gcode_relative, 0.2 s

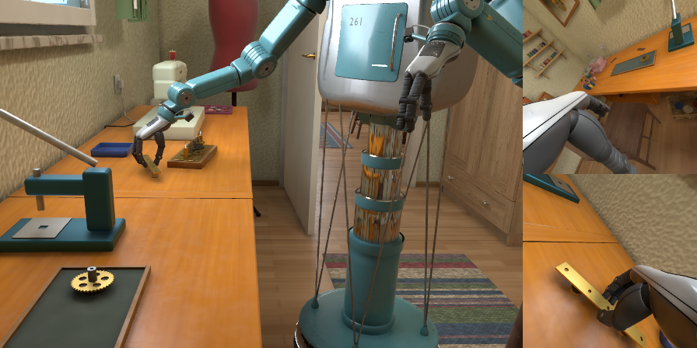R 501 -481 31, 0 0 -100, 95 -33 0, 17, tips 15 31 124, 24 63 125, 6 63 125. L 407 319 269, 0 0 -100, -98 -20 0, 96, tips 15 12 123, 21 -106 124, 4 -106 125. Base. Camera 1175 748 413, -65 -70 -29, -74 67 2

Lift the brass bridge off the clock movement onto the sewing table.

T1 G91 G1 X0.4 Y0.4 Z-6.1 A-0.2 B0.1 C0.0 S2.5
